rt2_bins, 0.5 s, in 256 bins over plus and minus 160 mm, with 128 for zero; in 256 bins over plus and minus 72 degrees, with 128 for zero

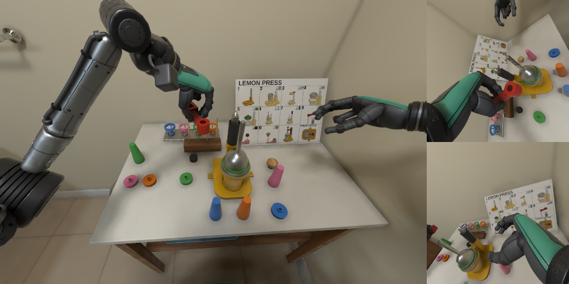R 456 -325 292, 15 82 -56, 98 -18 -1, 53, tips 15 13 125, 23 80 125, 6 80 125, -10 40 66, -21 39 59. L 490 9 300, 17 9 -98, -44 90 0, 11, tips 15 -33 124, 24 -59 126, 7 -60 125, -11 -42 56, -22 -42 51. Base. Camera 151 -7 523, 73 -7 -68, -8 -100 1

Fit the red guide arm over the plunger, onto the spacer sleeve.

0 128 128 128 128 128 128 116 128 128 128 128 128 128 128 128 128 128 128 128 128 128 128 137 54 157 127 128 94 255 128 128 128 128 128 128 128 128 128 128 128 128 128 128 128 128 128 128
